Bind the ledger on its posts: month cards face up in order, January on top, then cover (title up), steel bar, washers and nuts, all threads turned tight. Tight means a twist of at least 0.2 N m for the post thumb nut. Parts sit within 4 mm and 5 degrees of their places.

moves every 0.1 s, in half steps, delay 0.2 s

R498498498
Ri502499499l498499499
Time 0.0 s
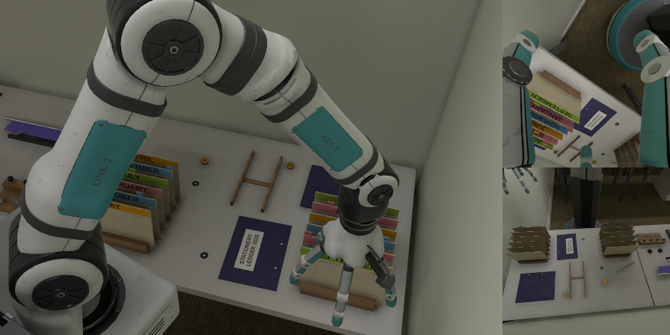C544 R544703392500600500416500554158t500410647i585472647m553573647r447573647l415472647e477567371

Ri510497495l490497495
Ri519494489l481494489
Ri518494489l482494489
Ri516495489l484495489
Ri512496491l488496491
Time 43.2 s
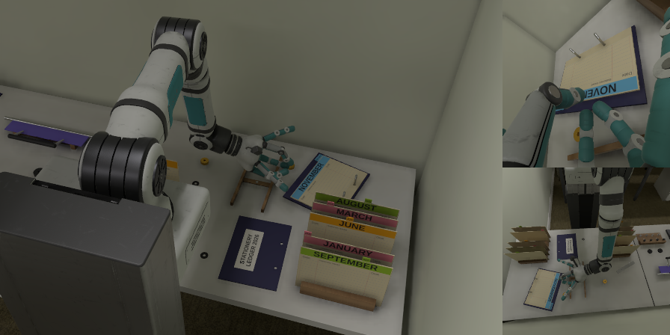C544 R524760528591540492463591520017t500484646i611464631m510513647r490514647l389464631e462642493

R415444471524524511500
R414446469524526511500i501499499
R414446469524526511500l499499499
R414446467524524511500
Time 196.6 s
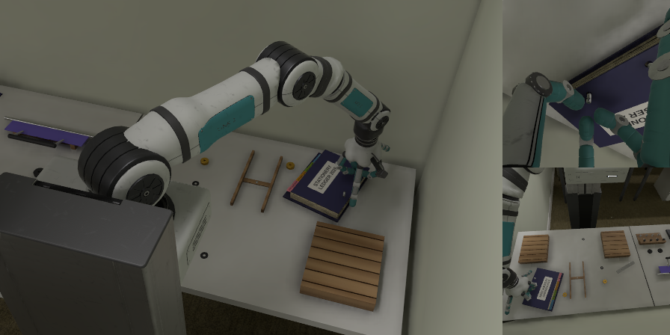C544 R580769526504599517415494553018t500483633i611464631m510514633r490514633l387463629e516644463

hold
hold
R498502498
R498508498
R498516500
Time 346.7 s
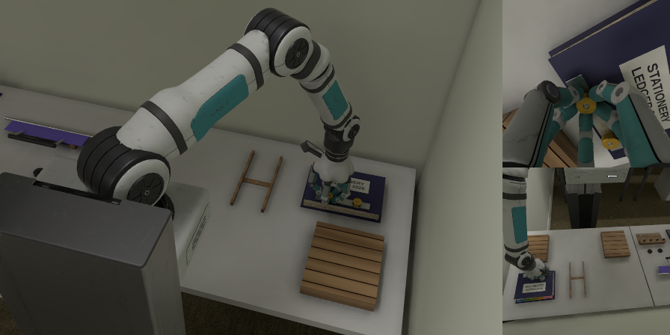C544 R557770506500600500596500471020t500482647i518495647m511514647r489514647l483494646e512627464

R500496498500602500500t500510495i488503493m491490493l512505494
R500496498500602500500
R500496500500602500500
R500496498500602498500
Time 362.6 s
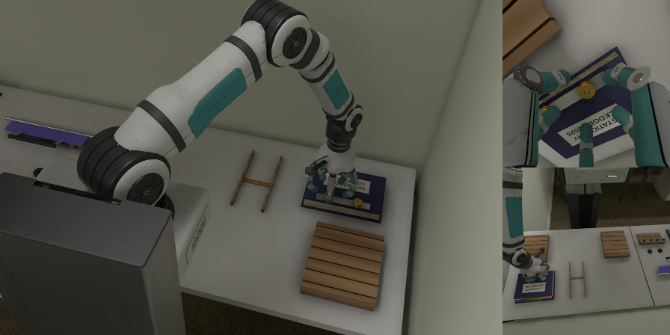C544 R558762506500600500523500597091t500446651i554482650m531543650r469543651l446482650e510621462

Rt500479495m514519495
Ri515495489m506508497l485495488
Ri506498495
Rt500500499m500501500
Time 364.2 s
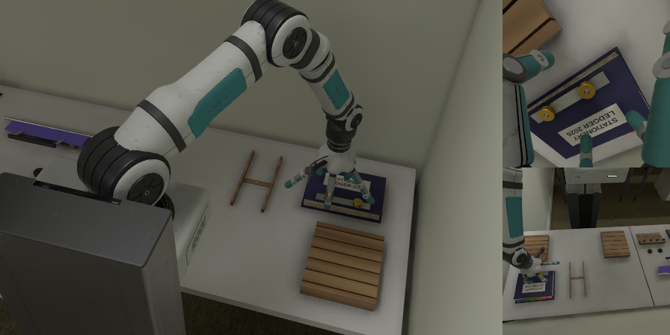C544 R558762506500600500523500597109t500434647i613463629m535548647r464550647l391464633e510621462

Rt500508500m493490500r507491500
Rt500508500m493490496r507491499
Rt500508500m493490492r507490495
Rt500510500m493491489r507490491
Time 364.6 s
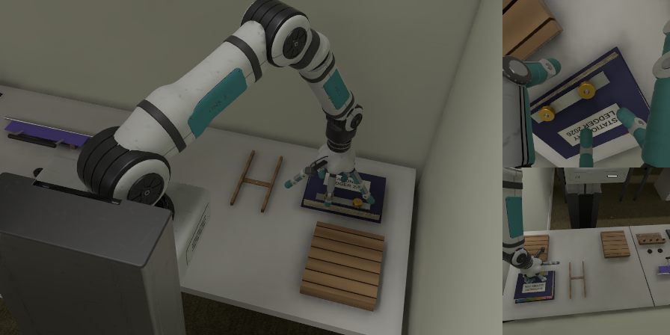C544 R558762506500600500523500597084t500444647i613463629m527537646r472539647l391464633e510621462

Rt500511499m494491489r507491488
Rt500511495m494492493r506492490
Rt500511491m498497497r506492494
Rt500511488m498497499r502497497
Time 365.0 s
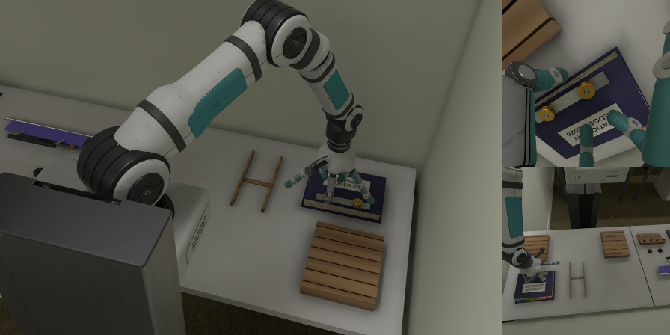C544 R558762506500600500523500597056t500457645i613463629m518525634r481527635l391464633e510621462

Rt500511490m498497499r502497499
Rt500510495m498497500r501498500
Rt500501502m499498499r502497499l497499497
Rt500495503m499499500r501499500l496499497
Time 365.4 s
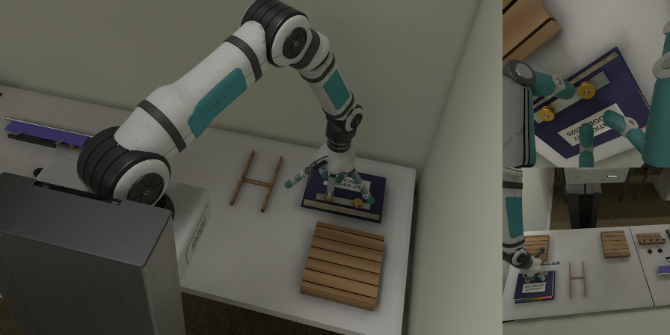C544 R558762506500600500523500597040t500470633i613463629m516522633r484522633l391464633e510621462

Rt500498499
Rt500503497
hold
Rt500504499
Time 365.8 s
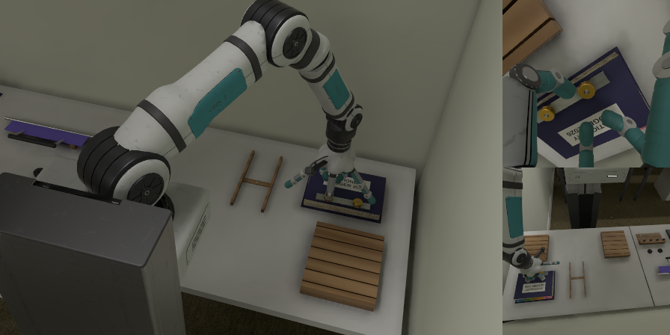C544 R558762506500600500523500597039t500469634i613463629m515521632r485521632l388464630e510621462

R500500498t500502499m500499500r500499500
R500502498t500502500m500501500r500499500
R498502498r500499500
R498502498m500501500r500501500
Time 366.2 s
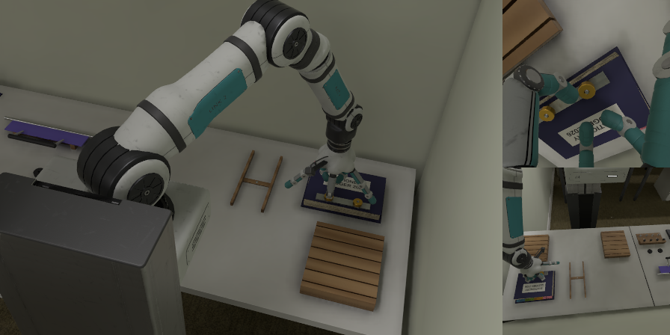C544 R558763506500600500523500597036t500473632i613463629m515521632r485521632l387463629e510621462

hold
R500500498
R500500498
R498502498
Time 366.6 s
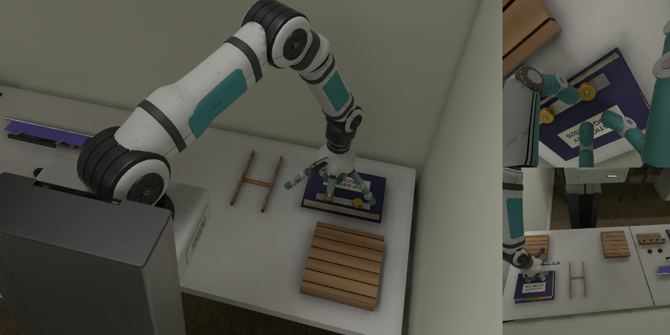C544 R558764506500600500523500597037t500474633i613463629m515521633r485522632l387463629e510622462

R498502500r500499500
R498502500
hold
R500502498
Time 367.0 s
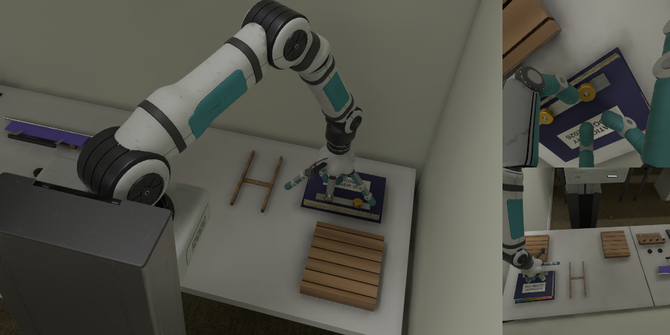C544 R558764506500600500523500597036t500474633i613463629m515521633r485521632l387463629e511622462

R500502498
R498502498
R498502498
hold
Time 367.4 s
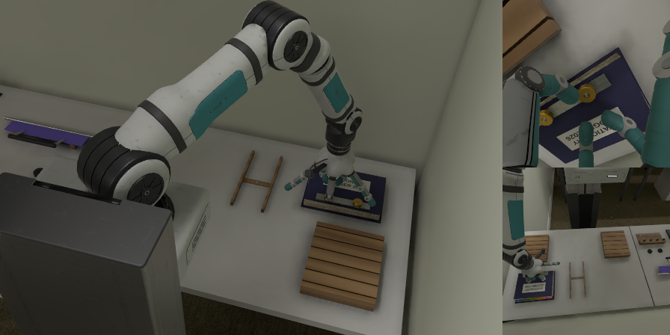C544 R558765506500600500523500597036t500474633i613463629m515521633r485521632l387463629e511623463

R500500498
R500502498
hold
R498500498
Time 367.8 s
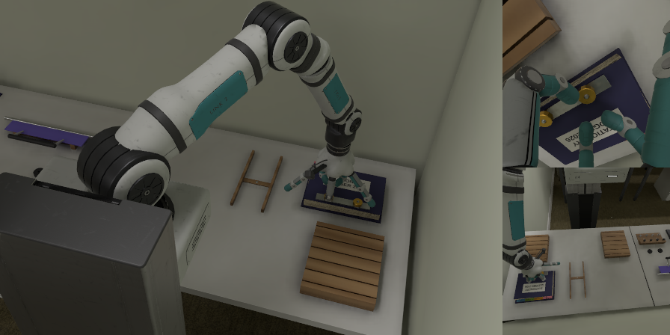C544 R558766506500600500523500597036t500474633i613463629m515521633r485521632l387463629e511623463

R498506498
R500514498
R500516500
R500512500
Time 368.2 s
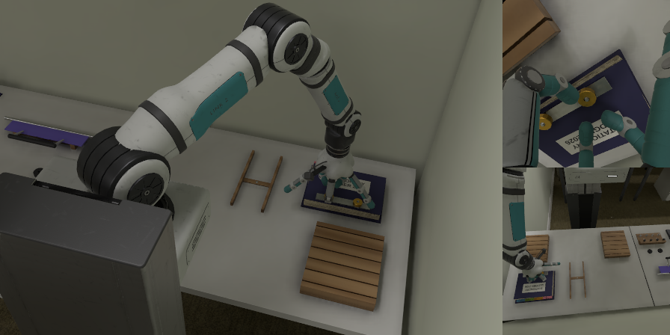C544 R558768506500600500523500597036t500474633i613463629m515521633r485521632l387463629e511625463

R498506498
hold
hold
R498504498
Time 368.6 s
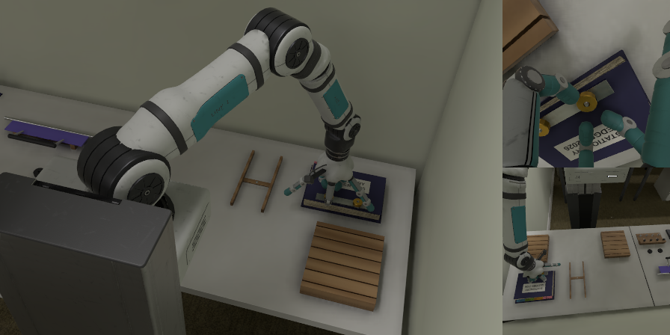C544 R558770506500600500523500597036t500474633i613463629m515521633r485521632l387463629e512627463

R498510498
R500514498
R500512498
R498510498
R498506500
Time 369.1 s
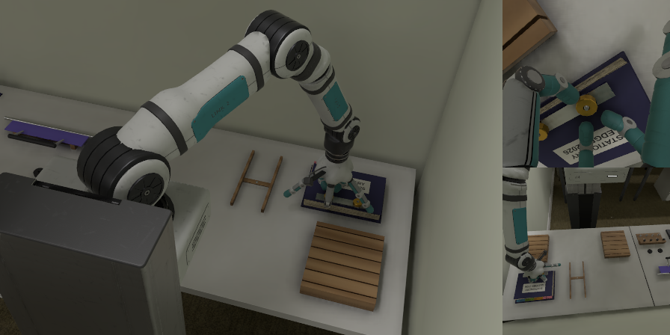C544 R558773506500600500523500597036t500474633i613463629m515521633r485521632l387463629e512629464

hold
hold
Rt500502500m499498500r501499500
Rt500505500m497496500r503496500
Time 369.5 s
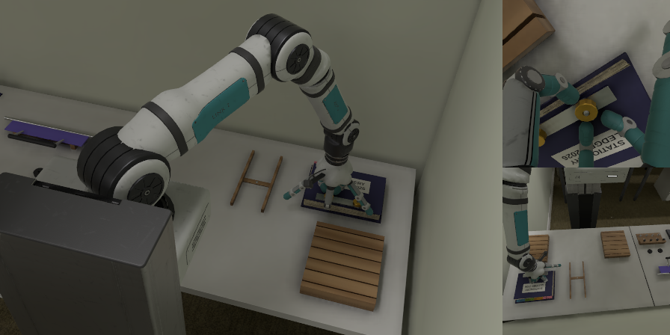C544 R558774506500600500523500597036t500474633i613463629m515521633r485521632l387463629e512630464

Rt500505500
Rt500505500m497496500r503496500
Rt500504500m497496500r503496500
Rt500505500m497496500r503496500
R500498498t500499500m497496500r503496500
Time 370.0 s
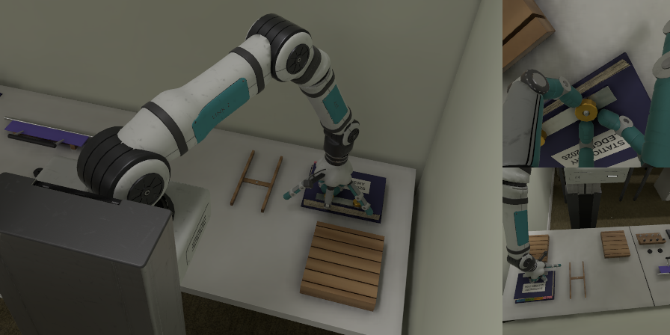C544 R558774506500600500523500597026t500479633i613463629m512517633r488517633l387463629e512630464

Rt500504496m498497497r502497497l501500501
Rt500512490i497501503m494491491r506491492l505501504
Rt500520484i494502505m490486485r510487486l506502505
Rt500520484i493503506m489485485r511486486l506502505
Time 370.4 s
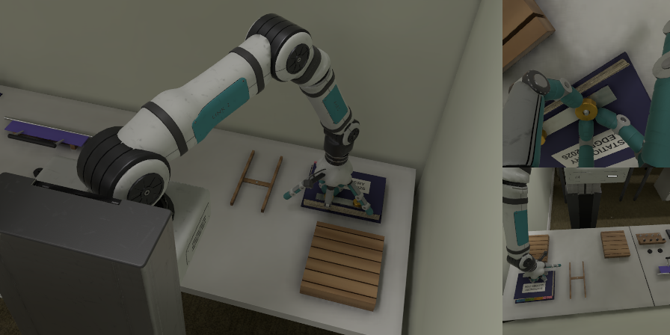C544 R558774506500600500523500597021t500481632i612463630m511515632r489514632l388464630e512630464

Ri494502505m489484485l506502505
R498496498502502500500i494502505r511485485l506502505
R498498498502510500500i494502505l506502504
R498498498500518500500i494502504m488484485l506502504
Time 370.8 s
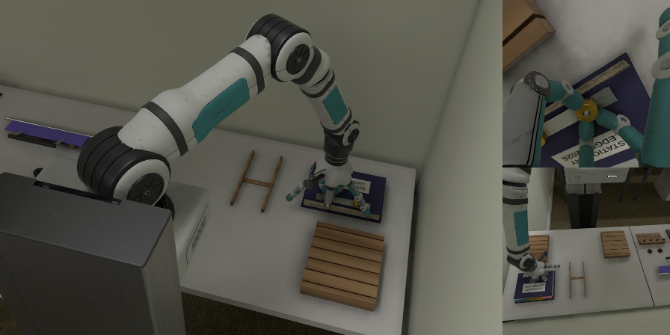C544 R558774506500600500524500597021t500482632i605466636m511515632r490514632l396466636e512630464

R498498498500520500500l506502504
R498498500500520500500l507502504
R498498500500522500500i496501502r509484486l507502504
R498498498500522500500i494502503
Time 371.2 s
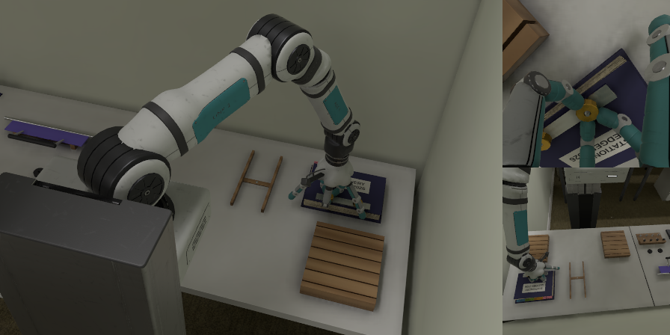C544 R558774506499600500537500593020t500482632i599468640m513514632r492515632l403468641e513630464

R498498498500522500500i494502503m485486485l505502502
R498498498500522500500i495502503r507483486
R498498500500522498500i495502502l503501501
R498498500500522498500
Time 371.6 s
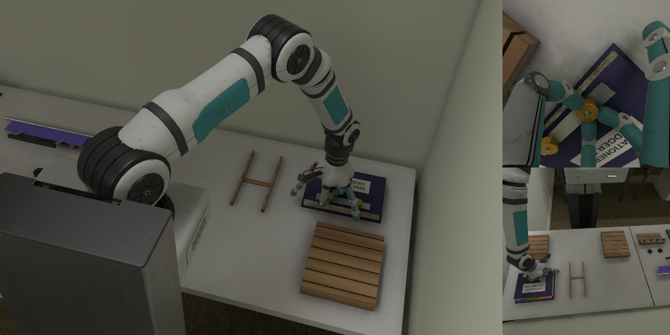C544 R558774506499600500551500586021t500482632i593470643m514513632r493516632l410471644e513630464

R498498500500522500500
R496498501502524500500m482488484r504481486
R496498501502524500500
R496498501500522500500
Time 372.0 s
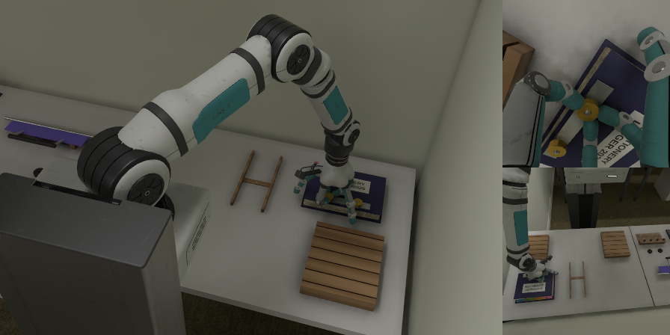C544 R558774506500600500564500577021t500482632i589471645m515513632r495517632l411471645e513630464

R496498501500514500500
Rt501519484m481488484r502480486
hold
hold
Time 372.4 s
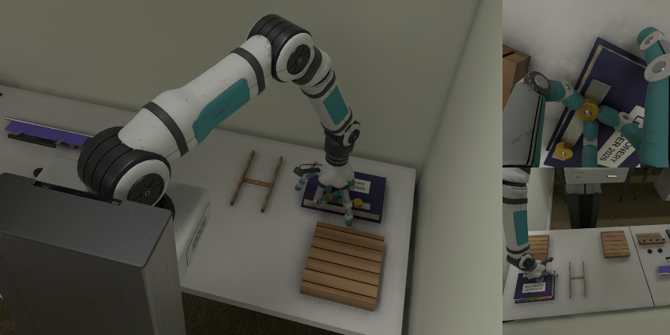C544 R558774506500600500570500571021t500482632i589471645m515513632r494517632l411471645e513630464

R498498498500500500500
Rt501519484m480489484r501479486
hold
hold
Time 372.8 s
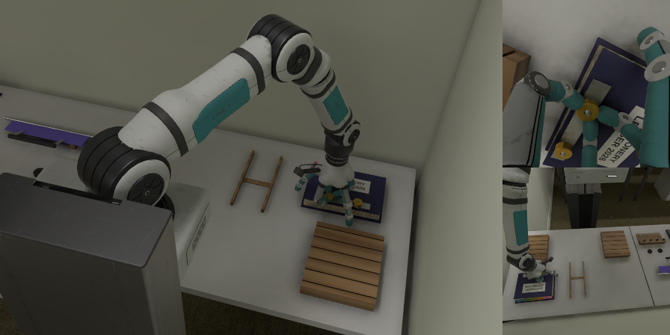C544 R558774506500600500569500572021t500482632i589471645m514513632r494516632l411471645e513630464

R498498498500500500500
hold
Rt501519484m480489484r501479486
Rt501519484
Rt501514489m486490489r501484490
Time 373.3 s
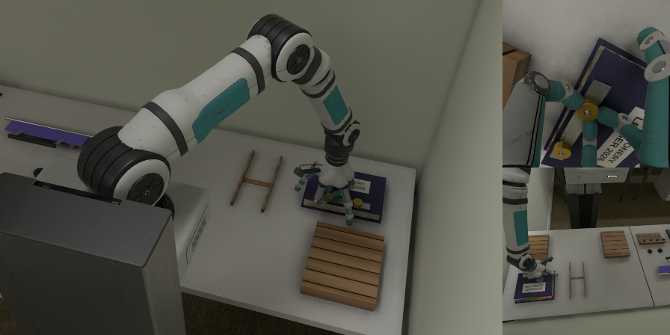C544 R558774506500600500568500573020t500482632i589471645m513514632r494516632l411471645e513630464

R498498498502500500500t500504497m496497497r500495497
R498496500502494500500t500499500m501500500r500501500
hold
Rt500499500m501500500r499501500
R498498500500500500500t500499500m501501500
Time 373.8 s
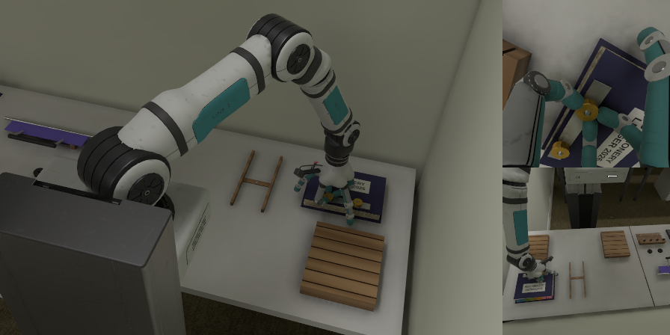C544 R558774506500600500566500575023t500481632i589471645m514515633r493518632l411471645e513630464

Rt500496500i503499499m502503500r497503500l497499499
Rt500493500i510497495m503506500r494505500l490497495
Ri516495491m501505500r494504500l487496492
Rt500497500i515495490r495502500l487496492
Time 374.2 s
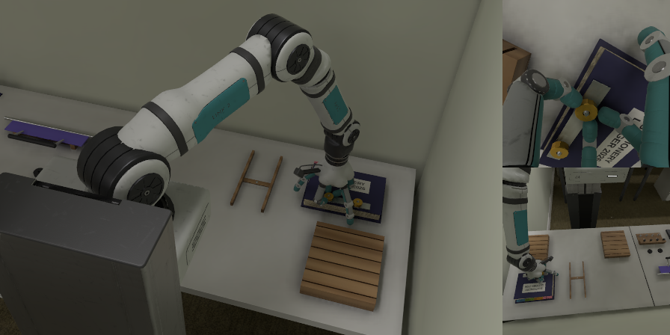C544 R558774506499600500566500575030t500477633i592470644m516517633r491520632l407470643e513630464

R500498498500496498500i514495490r497500500l488496491
R500498498500482498500i509497492l491497493
R498498498500466500500i506498495r499499500l492498494
R498498498500456500500i502499498
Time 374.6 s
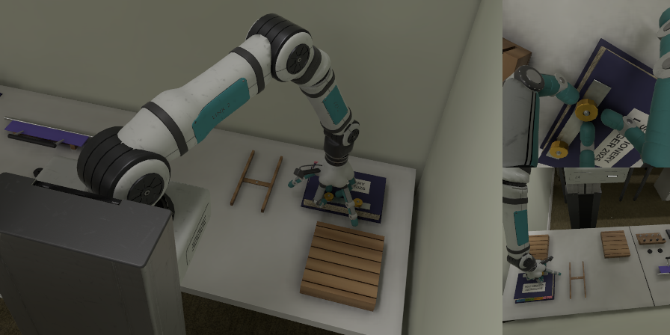C544 R558774506500600500561500579036t500474633i610464632m516520633r486521632l393465634e512630464

R500498498500452500500
R500498498500456500500i504499496
R500498498500466500500t500503500i502499498m498498500r501498500l500500499
R498498498500482500500t500505500m496496500r502496500
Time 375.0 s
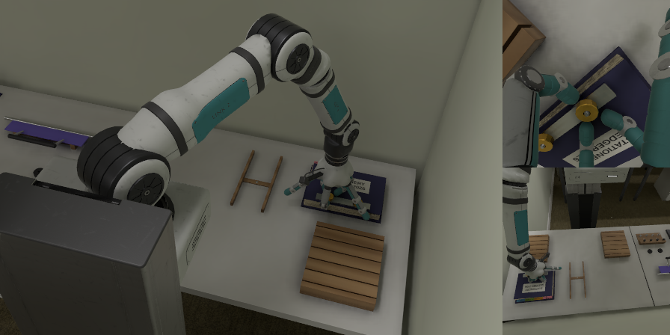C544 R558774506500600500531500595036t500474633i611464631m516520633r485521632l387464630e512630464

Rt500505500
Rt500504500m496496500r503496500l499499499
Rt500504500i501500499m497496499r503496500
Rt500504500m497495499
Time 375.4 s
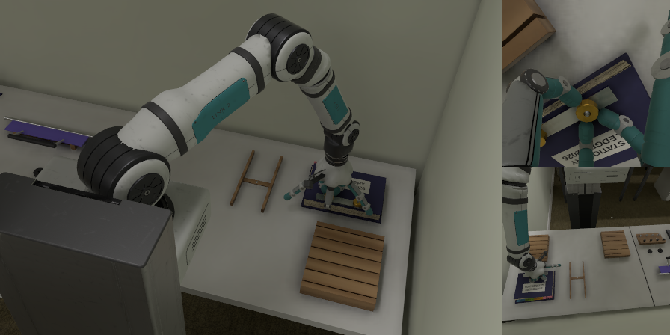C544 R558774506500600500523500597026t500479633i612463630m512517633r487517632l388464629e512630464

Rt500504500m500500499r503496500
Rt500505496i500500499m496495496r503496497l502501502
R500498498t500512490i498501501m492489490r507490491l504501504
Rt500516485i495502504m489485486r510487486l506502505
Rt500513489i495502505m491488489r508490490l506502505
